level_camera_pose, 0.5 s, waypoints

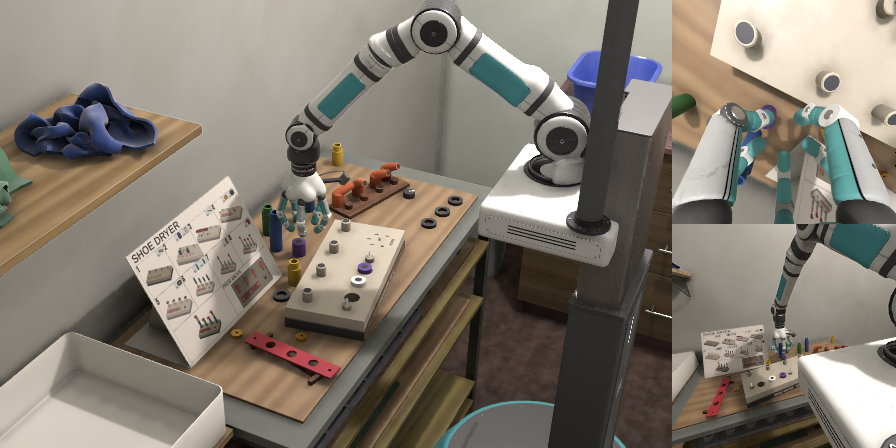R -76 1255 2003, 0 100 -1, -69 0 -73, 48, tips 0 -32 147, 31 -10 146, 19 26 147, -19 26 147, -31 -10 147. Base. Camera 1370, 0 53 85, 100 0 0
R481814751500600499431500427048t500500500i500500500m500500500r500500500l500500500 B500500500

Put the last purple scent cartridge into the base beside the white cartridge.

R477821758500600500433500426049m500501500r500500499l501500500
